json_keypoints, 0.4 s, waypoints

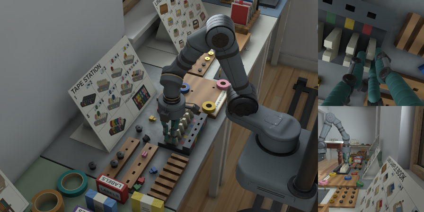R 445 58 56, 0 0 -100, -88 47 0, 19. Base. Camera -16 1084 1232, 33 -67 -67, -90 -44 -1
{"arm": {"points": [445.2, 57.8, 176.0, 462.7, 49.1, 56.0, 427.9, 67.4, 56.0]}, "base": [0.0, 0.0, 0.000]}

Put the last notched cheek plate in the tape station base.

{"arm": {"points": [445.2, 58.8, 173.7, 467.3, 47.7, 53.7, 423.5, 70.8, 53.7]}, "base": [0.0, -0.1, 0.000]}
